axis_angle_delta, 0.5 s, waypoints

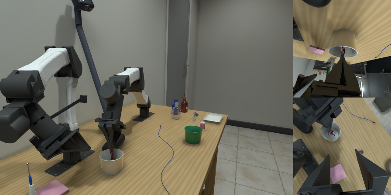R 217 -382 145, 37 38 -85, 89 -40 21, 75. L 237 -268 81, 18 -57 -80, 97 26 4, 0. Camera 646 -769 427, -46 86 -24, 88 47 0

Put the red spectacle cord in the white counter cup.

left position: 0.1 0.0 -5.3; rotation: 0.34 0.94 -0.10 1.6; gripper: 2.0
